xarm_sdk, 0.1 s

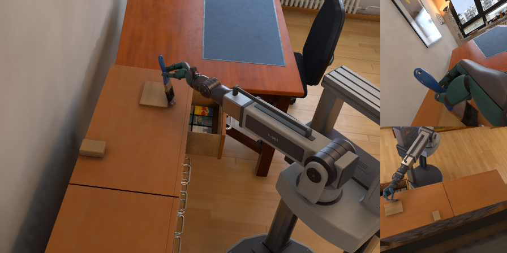R 118 -778 146, 62 -73 -29, -76 -65 2, 17, tips 15 27 125, 20 58 122, 4 59 122, -8 29 71, -17 31 62. Camera 1129 422 1360, -50 -51 -70, -76 64 9
arm.set_servo_cartesian([117.5, -778.0, 145.9, 176.0, -72.9, -45.6])
arm.set_gripper_position(154)
arm.move_thumb(14.6, 26.6, 124.6)
arm.move_index(20.4, 57.9, 121.8)
arm.move_middle(3.6, 59.1, 122.2)
arm.move_ring(-8.1, 29.1, 70.6)
arm.move_little(-16.9, 30.7, 62.0)

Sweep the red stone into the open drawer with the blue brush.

arm.set_servo_cartesian([134.7, -764.4, 145.4, 177.7, -71.9, -47.2])
arm.set_gripper_position(19)
arm.move_thumb(16.9, 48.3, 118.6)
arm.move_index(20.1, 45.6, 117.7)
arm.move_middle(4.1, 51.1, 118.2)
arm.move_ring(-8.3, 29.0, 69.5)
arm.move_little(-15.9, 31.0, 62.8)
